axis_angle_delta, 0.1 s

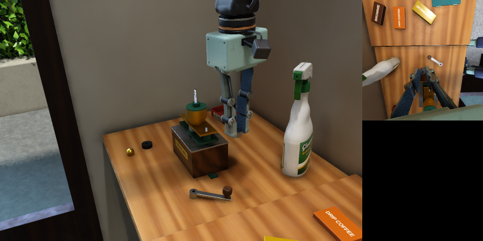R 551 -89 159, -1 0 -100, -99 -14 1, 18. Base. Camera 195 -598 466, 38 82 -43, 89 -45 -7

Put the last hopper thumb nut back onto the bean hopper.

position: -0.3 2.4 3.0; rotation: 0.02 0.01 1.00 29.5; gripper: 0.9
